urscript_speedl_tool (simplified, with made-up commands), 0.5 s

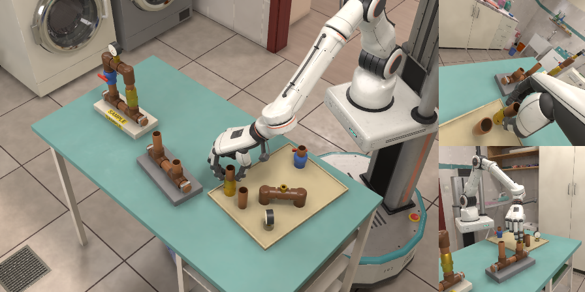R 36 1303 1151, 0 100 -1, -96 1 28, 29, tips 21 41 177, 33 92 178, 9 92 178, -14 57 93, -30 55 85. Base. Camera 1397, 0 71 70, 100 0 0

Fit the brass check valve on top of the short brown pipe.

speedl(in_tool([0.000, 0.000, -0.001, 0.00, 0.00, 0.00]), a=5)
rq_move(245)
set_thumb([0.007, 0.051, -0.022])
set_index([-0.004, -0.024, -0.010])
set_middle([-0.002, -0.020, -0.012])
set_ring([0.000, -0.001, -0.007])
set_little([0.000, 0.000, -0.007])
set_base([0.000, 0.000, 0.000])
